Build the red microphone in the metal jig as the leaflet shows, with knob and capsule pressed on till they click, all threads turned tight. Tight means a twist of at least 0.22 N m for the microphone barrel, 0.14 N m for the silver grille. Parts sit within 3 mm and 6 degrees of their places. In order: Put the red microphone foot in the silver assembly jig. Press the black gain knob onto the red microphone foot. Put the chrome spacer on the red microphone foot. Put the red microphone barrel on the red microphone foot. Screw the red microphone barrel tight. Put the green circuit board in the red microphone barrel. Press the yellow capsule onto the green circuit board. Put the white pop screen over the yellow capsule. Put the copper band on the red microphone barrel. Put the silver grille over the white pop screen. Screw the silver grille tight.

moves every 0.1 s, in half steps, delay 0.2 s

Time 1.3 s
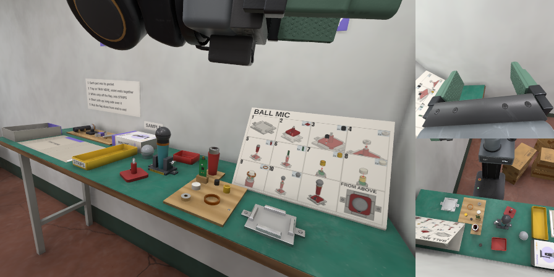C514 R525489288595507471470512405094e422433264

hold
B504500501
B516500505
B531500511
B545501516
B555501520
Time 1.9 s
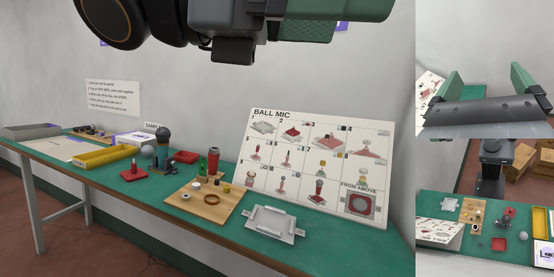C514 R527489295596507472472512405094e425433269

B560501521
B561501520
B556501519
B547501516
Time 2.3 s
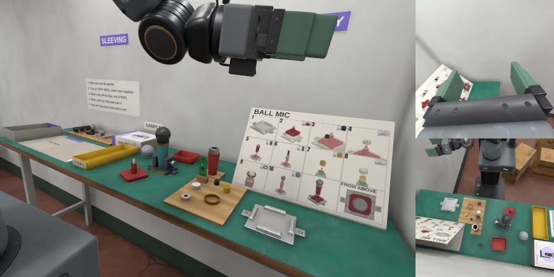C514 R534489323597507478477512403094e433433292

B533500511
B518500505
hold
hold
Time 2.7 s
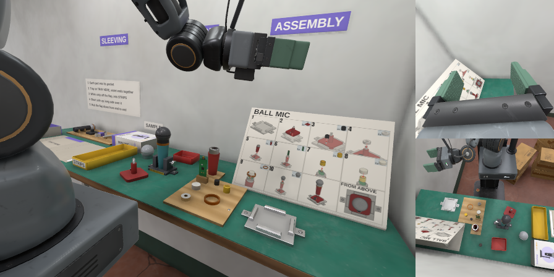C514 R538489341598507481480512403094e438433306

hold
hold
hold
R500504500
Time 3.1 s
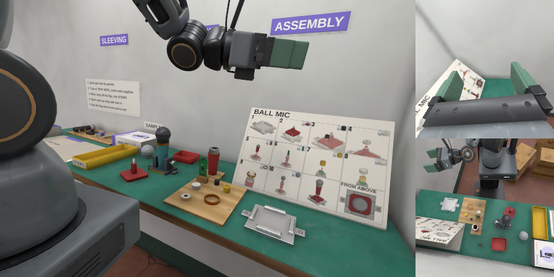C514 R538489341598507481480512403094e438433306

R500514500e500514500
R500526500e499528498
R500538500e500540500
R500548500e504542505
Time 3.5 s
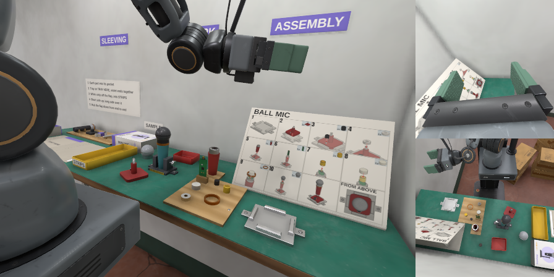C514 R538491341598507481480512403094e439434306

R500554500e507544506
R500548500e503544503
R500544500e500544500
R500542500e499544498
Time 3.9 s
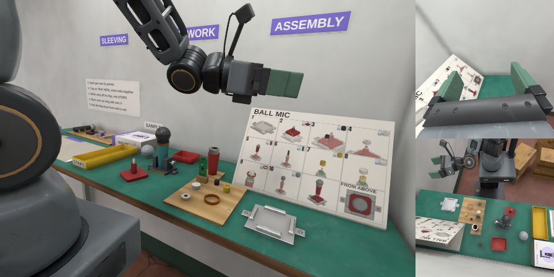C514 R538502341598507481480512403094e439444307

R500542500e500544500
R500542500e500542500
R500542500e500542500
R500542500e500542500
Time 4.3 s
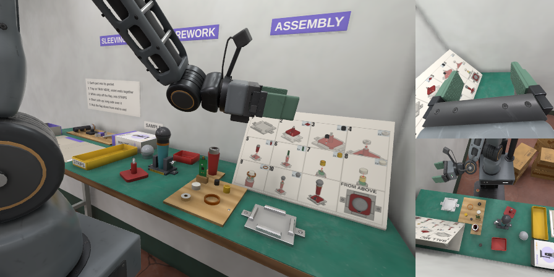C514 R538511341598507481480512403094e439453307

R500542500e500542500
R500540500e500542500
R500540500e499542498
R500538500e497542497
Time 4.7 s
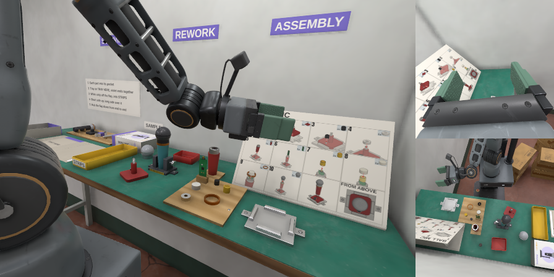C514 R538520341598507481480512403094e439462307

R500532500e493544494
R500518500e493532494
hold
hold
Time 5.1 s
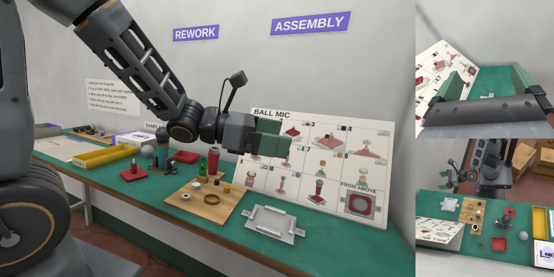C514 R538526341598507481480512403094e439469306

hold
hold
R500502500
R499502503504502500500
R495504509513504501500
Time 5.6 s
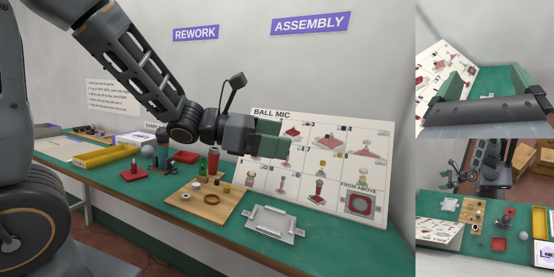C514 R538526341598507481480512403094e438470306

R489508520527506501500
R484512529543510503500
R479514536554512504500
R478516538559514504500
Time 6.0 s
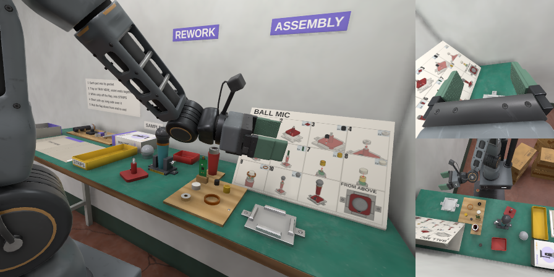C514 R536527343597510479477525406094e439470307

R476516539562514505500
R476516539562514505500
R473516538559516504500
R470518544558518507500
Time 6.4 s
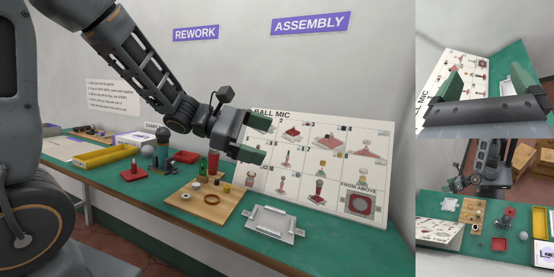C514 R531530351594523476467560427094e440471308

R463522550556520508500
R457524555557522509500
R451524557556524512500
R448524556556524512500
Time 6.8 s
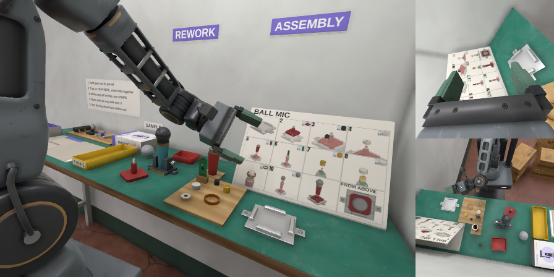C514 R525534359590535476458580458094e441471311

R445524553556526512500
R442522552556526512500
R436522553554526513500
R430522554549530517500
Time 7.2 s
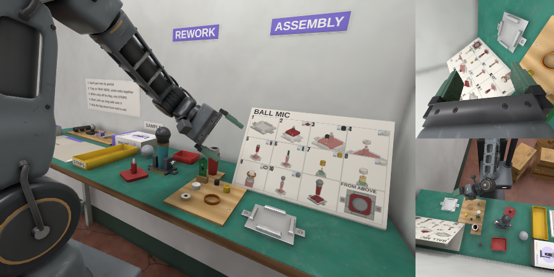C514 R513539372582554479446584507094e442471315

R423522552547534521500
R418522552546536523500
R412520553544536524500
R407518553544536524500
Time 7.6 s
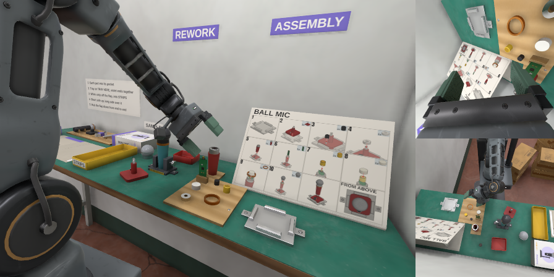C514 R498544383570569483444568547094e441472318

R404518550542538525460
R398516546538540527500
R393512544532542527500
R388508539527542530500
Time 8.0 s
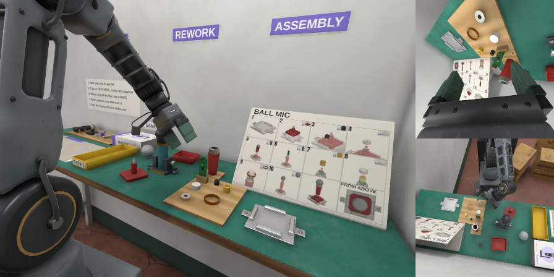C514 R478548394553584490452539578094e440472321

R387506537523542531500
R387506536521542532500
R393506531518540531500
R407512527518536529500
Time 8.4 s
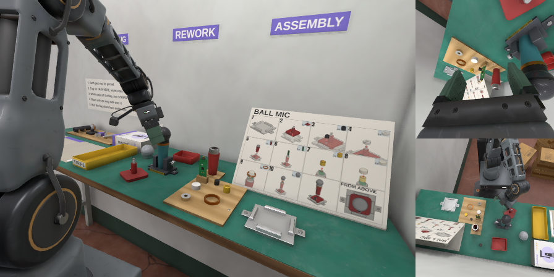C514 R455549402532594494473515595073e437473325

R427520522515528524500
R452534515510518513500
R471542509505508506500
R486540504
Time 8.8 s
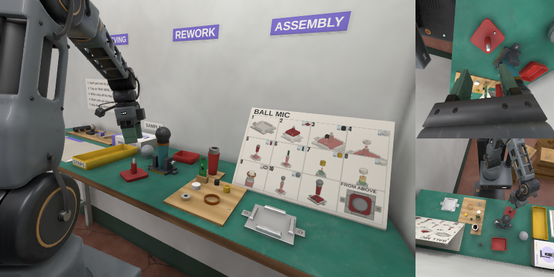C514 R436553407514599500495501600054e436474328

R496528502
R500516500
hold
hold
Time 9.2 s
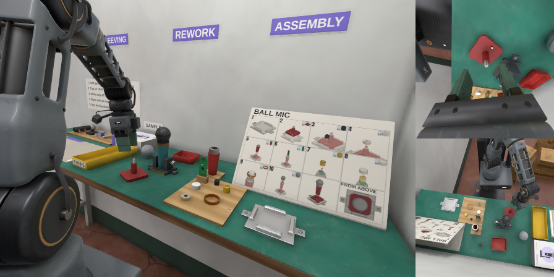C514 R434560408512599501497500600054e435475330

hold
hold
R509516500500502500488
R516534502
R520554504498504501500
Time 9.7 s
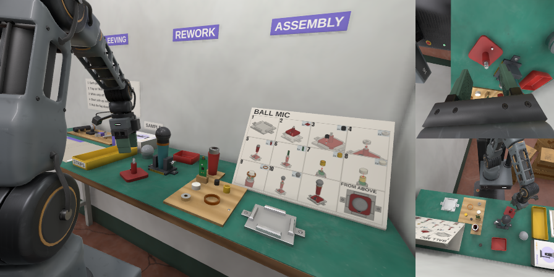C514 R434561408512599501498500600054e435475331

R515562504
R512558501
R506548499500500500460
R504534500502500499460
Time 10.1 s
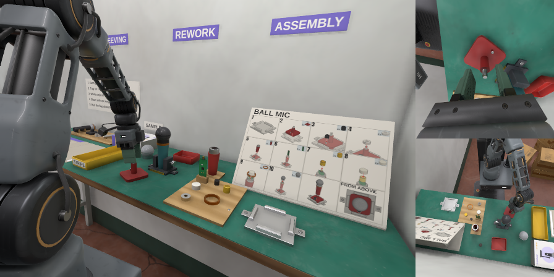C514 R437573408512599499500501600042e436477337

R503524501502500499467
R502512499500500500500
hold
hold
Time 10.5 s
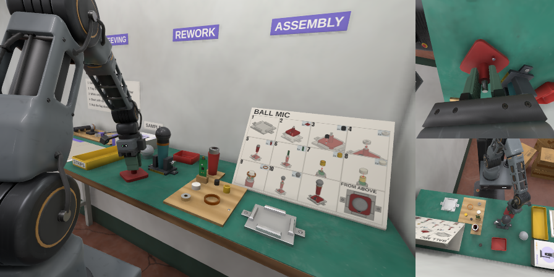C514 R438577408512599500500500600020e436478339

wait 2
R500488500
R500464500
R502424499
R503396497
R505386498
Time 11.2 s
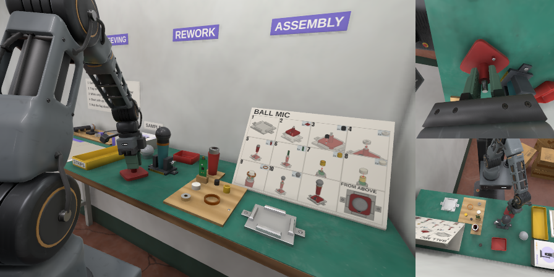C514 R438575409512599500500500600019e436478338

R511384495
R519384494
R526388490
R538396487500490500500
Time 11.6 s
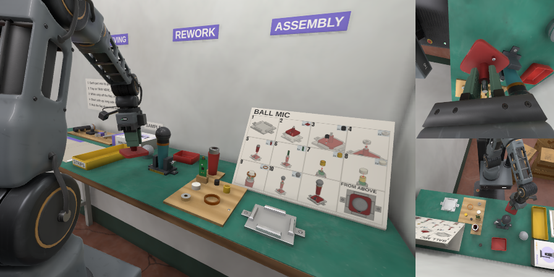C514 R440550408512599500500500600019e437473326

R554404482500478500500
R570424475499462498500
R585446470499448498500
R597478467501442497500
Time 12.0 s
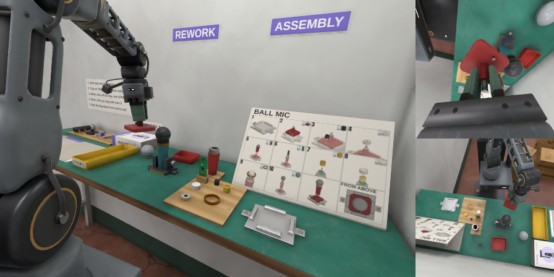C514 R447531405511599501492500600019e438472320

R603504465500444500500
R603524465499448498500
R602534463499450498500
R600540459499450498500
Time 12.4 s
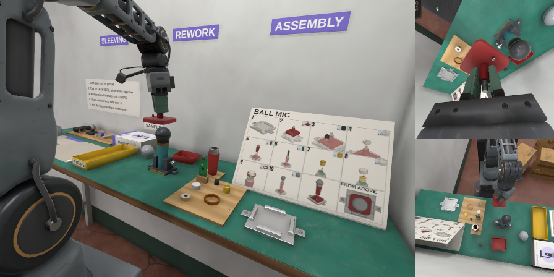C514 R469525398510599506451500587019e440471313

R597542458500450500500
R594542455499452498500
R595544453499452498500
R592548450499452498500
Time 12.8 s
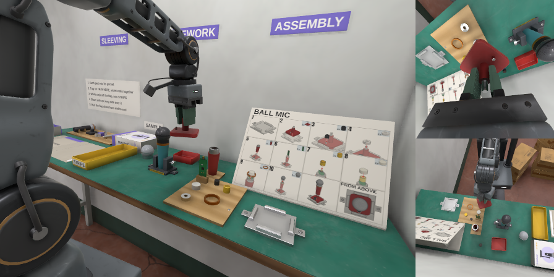C514 R489533390507599509424499565019e443471313

R590550451499452498500
R586552448499452498500
R585554444499452498500
R584556443500454500500
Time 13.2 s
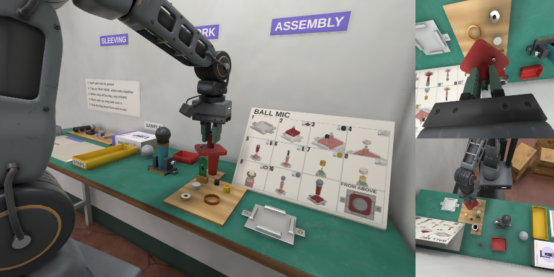C514 R508543380504599511406500535019e449472316

R584556443499454498500
R583558441499452498500
R579556442499452498500
R574552445497456499500
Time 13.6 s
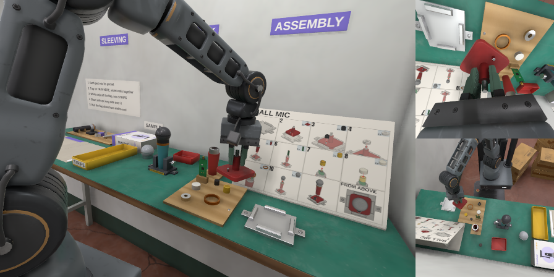C514 R526554368500599513400500502019e460475319

R568548452497462499500
R552540464500470500500
R537534475500478500500
R519530485499488498500
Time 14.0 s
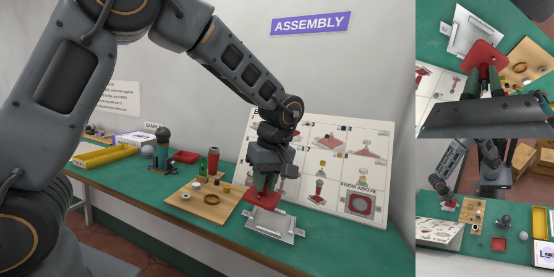C514 R539564358497599512403500475019e470479320

R510528493
R501518497
hold
hold
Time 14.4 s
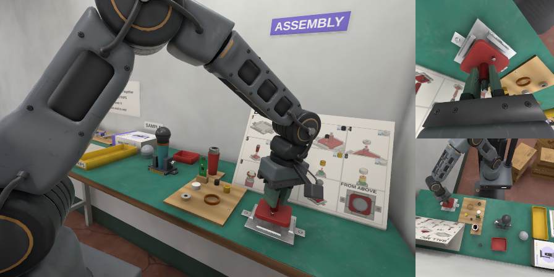C514 R544571354496599511406500465019e476482320

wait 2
R501500502
R499504503501500502500
R499506503502502504500
R499508503
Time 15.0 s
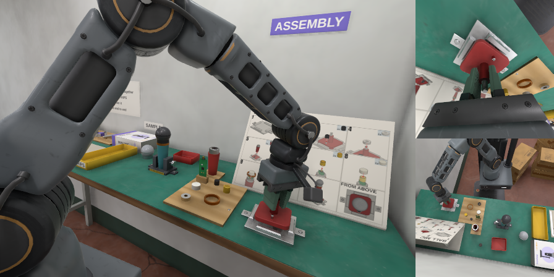C514 R544572354496599511406500465019e476482320

R501508502
R500510500
R500508500
R500508500
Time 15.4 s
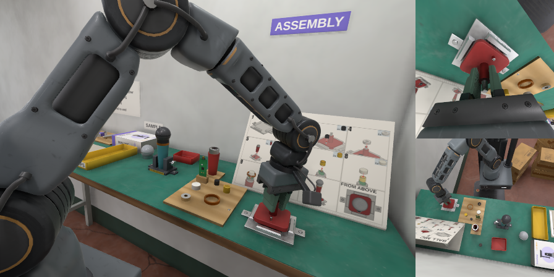C514 R544573355495599512406499466019e477483321

R500506500
hold
hold
hold
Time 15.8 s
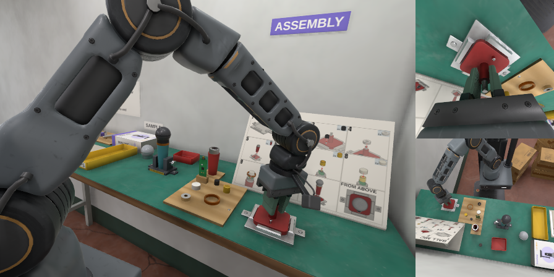C514 R544575355495599512406499466019e478484321

R500500500500500500513
hold
hold
hold
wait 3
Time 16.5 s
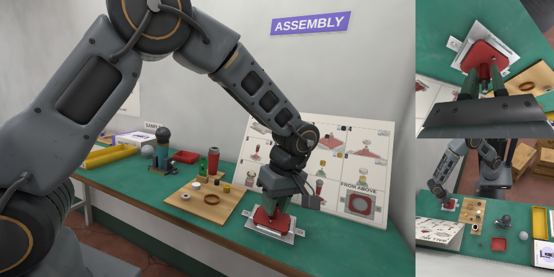C514 R544575355495599512406499466032e478484321

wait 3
R500482500
R500462500
R498446501
R494446507
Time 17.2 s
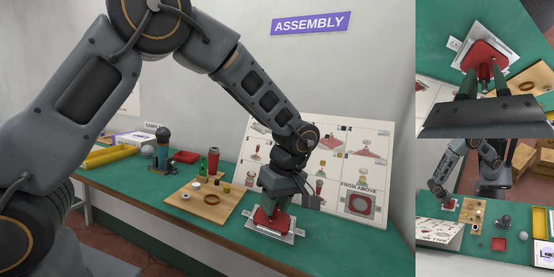C514 R544573355495599512406499466032e476483321

R486460522503496501500
R474480540504494500500
R458496563507492501500
R445504582508490503500
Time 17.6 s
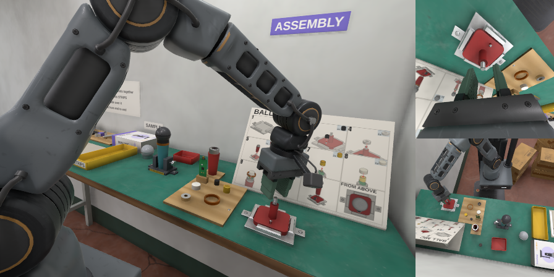C514 R542564358494599513406499465032e472480320

R438510591511488504500
R435514590511488504500
R434520587511488504500
R433524585511488504500
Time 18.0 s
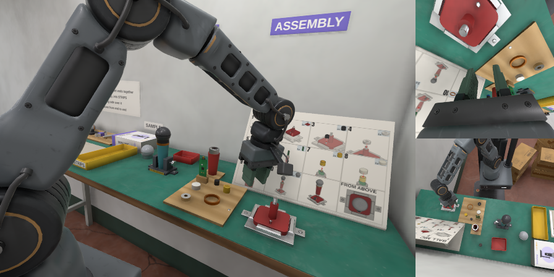C514 R531565374492598518409500458032e469480325

R437526579509488505500
R443524569509490505500
R458524552507492506500
R470522535506494504500
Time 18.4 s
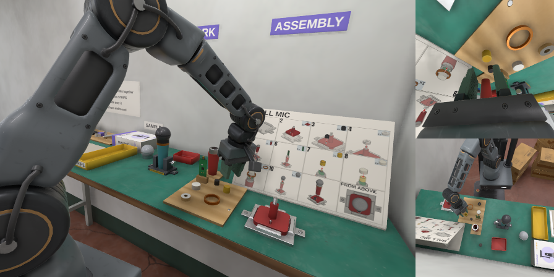C514 R517570391487596523413500450032e467481331

R483524521
R491524509
R499516503
hold
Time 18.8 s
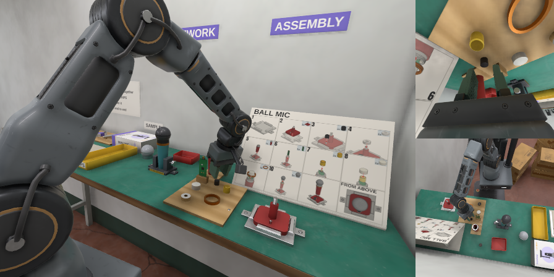C514 R511575398484595526415500448032e467482334

hold
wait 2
R500514500
R500526500
R500528500
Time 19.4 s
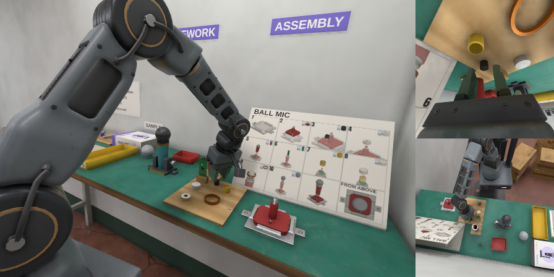C514 R511576398484595526415500448032e468483335

R500522500
R500512500
hold
hold
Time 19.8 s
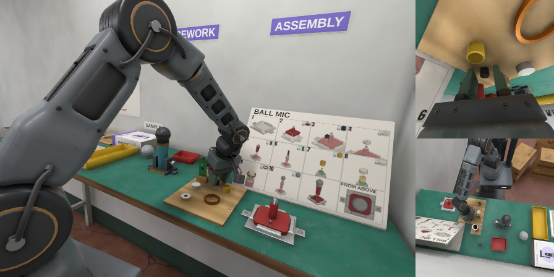C514 R511581398484595526415500448032e470484336

R500500500500500500468
hold
hold
hold
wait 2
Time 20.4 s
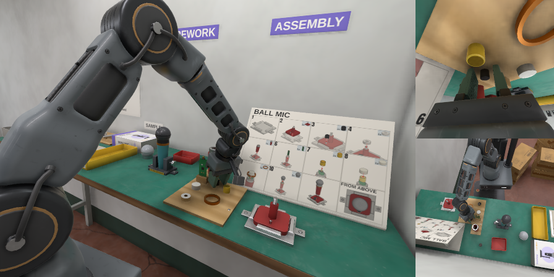C514 R511582398484595526415500448026e470484336

hold
hold
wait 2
R501484497
R504468494500502500500
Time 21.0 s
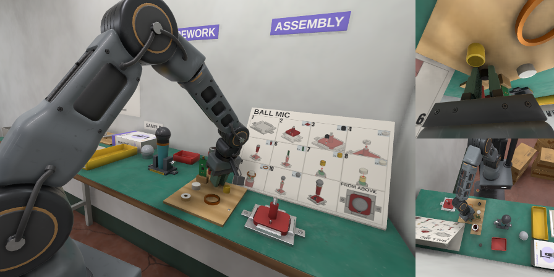C514 R511582398484595526415500448017e470484336

R511462482500510500500
R520468471500522500500
R529472456500530500500
R534474449500534500500
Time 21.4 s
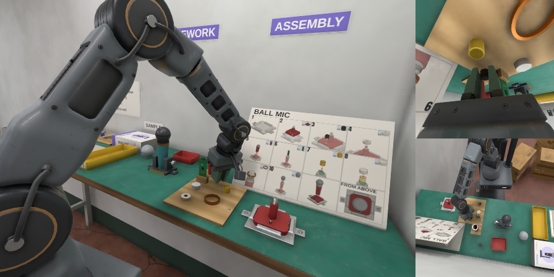C514 R513576396485595527412500452017e467482332

R536474444500536500500
R538476443500538500500
R536476444498538501500
R536478444498536501500
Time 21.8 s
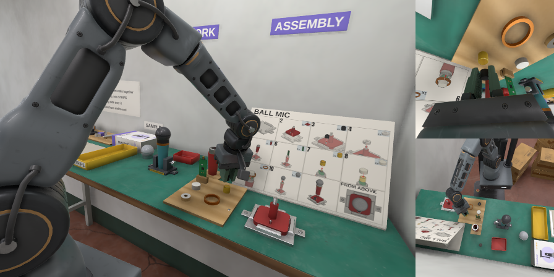C514 R520570385493595530403500475017e465478325

R534480443500536500500
R533482441500538500500
R533484441499538498500
R532486440499536498500
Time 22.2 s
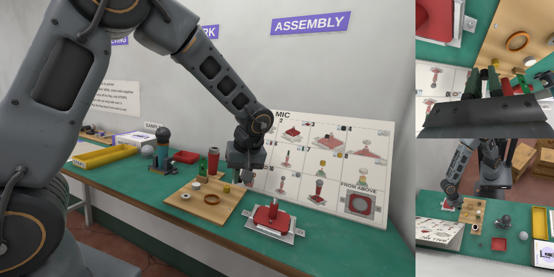C514 R527566373500595531400500501017e463476319

R530488440500536500500
R530492440500536500500
R528498446500536500500
R524504452500536500500
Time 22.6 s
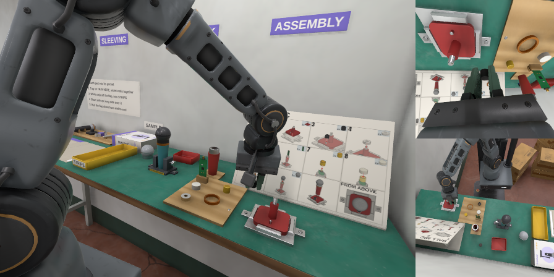C514 R534563361509595530404500528017e461475315

R520510461498530501500
R517518468498524501500
R513536475
R510550478
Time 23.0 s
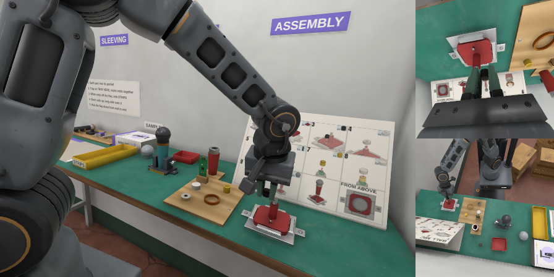C514 R539564351515595526413500549017e462475313

R507548486
R502534495
R500518500
hold
